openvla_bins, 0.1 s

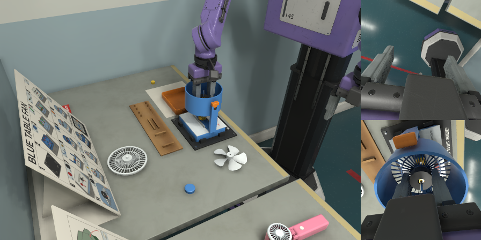R 76 -73 974, 0 79 61, 93 -23 30, 39. L 424 9 743, 0 79 61, -64 -47 61, 94. Base. Camera 668, 0 -79 -61

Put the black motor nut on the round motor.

128 128 128 128 128 128 134 128 128 128 128 128 128 255 128 128 128
